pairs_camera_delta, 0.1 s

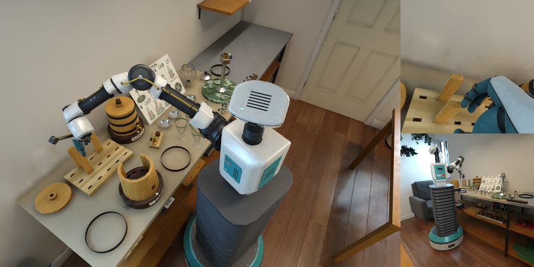R -546 82 1047, -8 78 63, -60 -54 59, 34, tips 15 22 124, 23 71 125, 6 71 125, -10 40 66, -22 39 60. Base. Camera 1857, 3 -67 -74

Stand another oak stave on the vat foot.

position x=-18 y=-4 z=+7 rotation rx=+0.1 ry=-9.2 rz=-8.5 grip=-1 thumb thumb_x=+0 thumb_y=+0 thumb_z=+0 index index_x=+0 index_y=+0 index_z=+0 middle middle_x=+0 middle_y=+0 middle_z=+0 little little_x=+0 little_y=+0 little_z=-1 | base forward=+0 left=+0 turn_left=+0.0
